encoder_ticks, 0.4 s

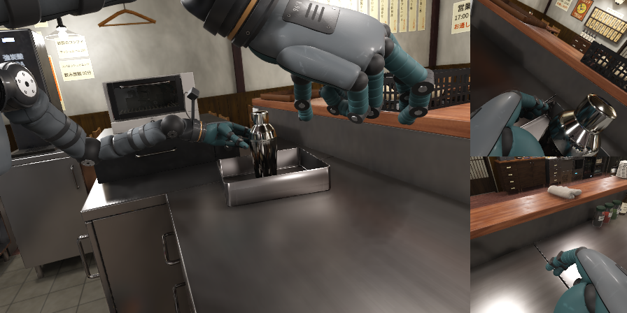R joints 91 35 -78 78 -121 61 -90, 650 -114 269, 31 52 -79, 86 -51 0, 85, tips 15 -4 125, 24 97 126, 7 97 125, -10 40 66, -22 39 60. L joints 4 45 2 102 7 -43 115, 553 397 134, 85 -30 -44, -34 -94 0, 96, tips 15 13 123, 21 -106 124, 4 -106 126, -12 -107 122, -28 -104 102. Torso joints 727. Camera 533 -424 316, -4 96 -26, 99 0 -12
3089,2451,1166,2932,667,2743,1028,85,15,-4,125,24,97,126,7,97,125,-10,40,66,-22,39,60,2089,2563,2073,3212,2132,1556,3352,96,15,13,123,21,-106,124,4,-106,126,-12,-107,122,-28,-104,102,727

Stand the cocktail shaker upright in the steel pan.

3089,2450,1166,2929,668,2743,1026,85,15,-4,125,23,97,126,7,97,125,-10,40,66,-22,39,60,1869,2662,2282,3368,2254,1522,3365,96,15,13,123,21,-106,124,4,-105,125,-12,-107,122,-28,-104,103,727
